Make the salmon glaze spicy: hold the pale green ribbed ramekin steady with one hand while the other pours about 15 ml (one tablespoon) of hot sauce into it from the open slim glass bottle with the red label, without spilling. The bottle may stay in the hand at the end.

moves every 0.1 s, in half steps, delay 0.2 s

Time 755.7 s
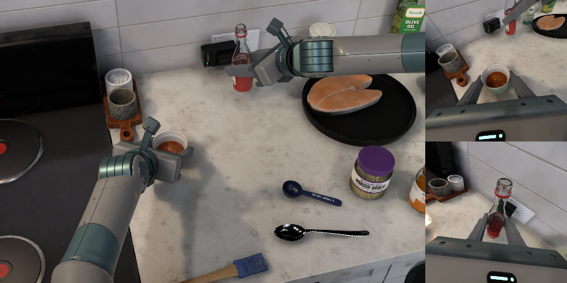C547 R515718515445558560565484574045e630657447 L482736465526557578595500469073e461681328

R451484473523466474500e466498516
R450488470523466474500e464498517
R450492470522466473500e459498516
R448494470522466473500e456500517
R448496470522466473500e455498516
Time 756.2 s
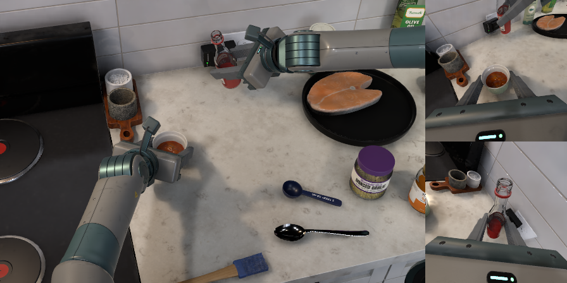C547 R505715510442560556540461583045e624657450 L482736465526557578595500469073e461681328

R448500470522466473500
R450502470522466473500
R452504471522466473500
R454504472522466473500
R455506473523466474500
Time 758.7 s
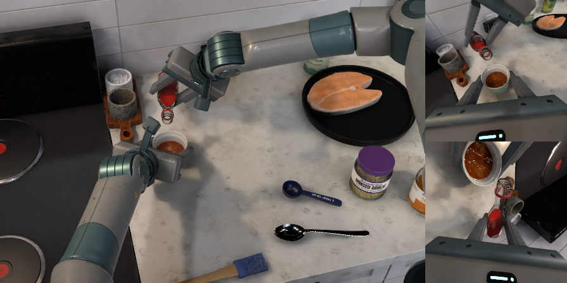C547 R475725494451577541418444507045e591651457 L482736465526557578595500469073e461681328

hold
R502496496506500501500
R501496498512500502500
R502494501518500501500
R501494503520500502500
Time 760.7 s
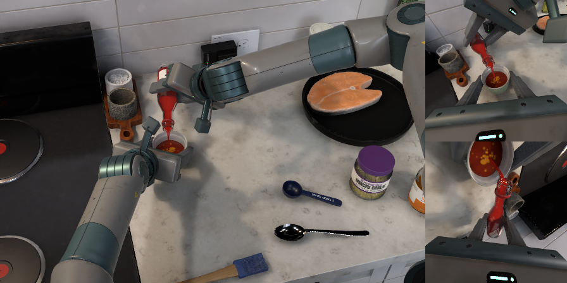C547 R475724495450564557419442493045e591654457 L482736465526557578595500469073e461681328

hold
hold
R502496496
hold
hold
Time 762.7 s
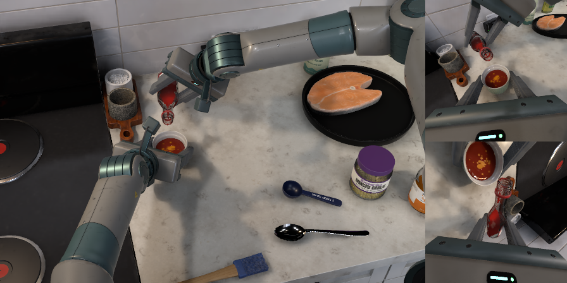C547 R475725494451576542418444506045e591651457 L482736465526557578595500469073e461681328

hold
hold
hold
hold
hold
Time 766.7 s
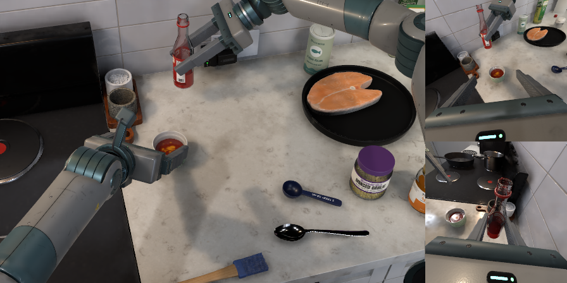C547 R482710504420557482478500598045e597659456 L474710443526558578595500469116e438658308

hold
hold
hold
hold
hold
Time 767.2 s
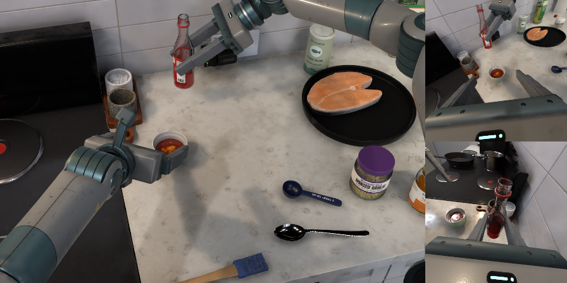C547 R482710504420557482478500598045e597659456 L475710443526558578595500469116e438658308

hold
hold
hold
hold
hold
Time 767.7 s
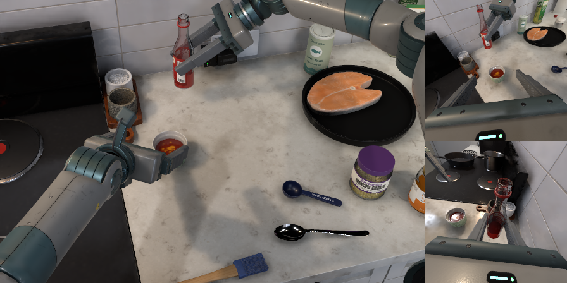C547 R482710504420557482478500598045e597659456 L475710443526558578595500469116e438658308

hold
hold
hold
hold
hold
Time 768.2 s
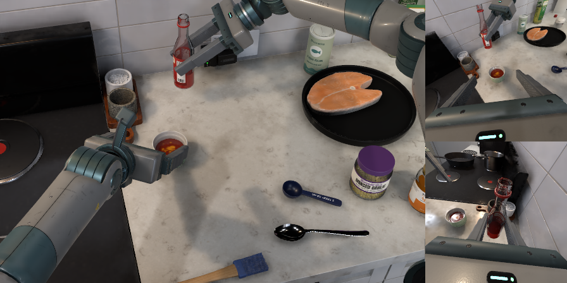C547 R482710504420557482478500598045e597659456 L475710443526558578595500469116e438658308

hold
hold
hold
hold
hold
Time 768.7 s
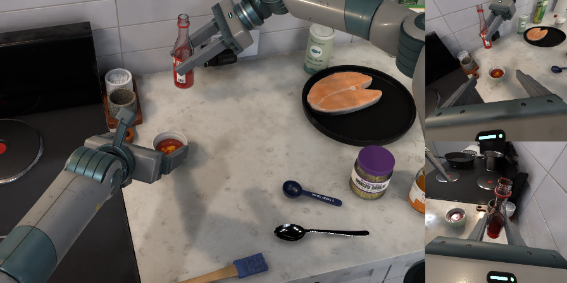C547 R482710504420557482478500598045e597659456 L475710443526558578595500469116e438658308

done
